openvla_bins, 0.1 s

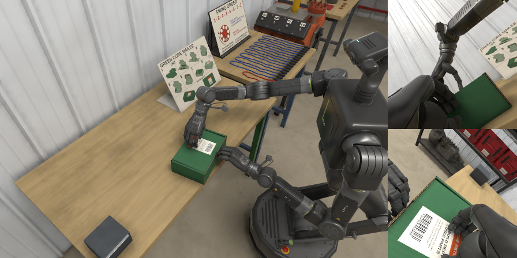R 19 56 1216, -1 71 71, -45 63 -63, 41, tips 11 18 124, 21 75 125, 4 75 125, -13 75 122, -27 77 110. L 135 120 1211, -71 4 71, 44 80 40, 13, tips 15 -32 124, 21 -62 126, 4 -60 125, -13 -62 122, -28 -64 109. Base. Camera 1796, 0 -71 -71

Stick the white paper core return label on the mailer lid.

135 131 125 128 128 128 111 129 128 128 128 128 128 128 128 128 128 128 128 128 128 128 128 128 128 128 128 128 40 128 128 128 128 128 128 128 128 128 128 128 128 128 128 128 128 128 128
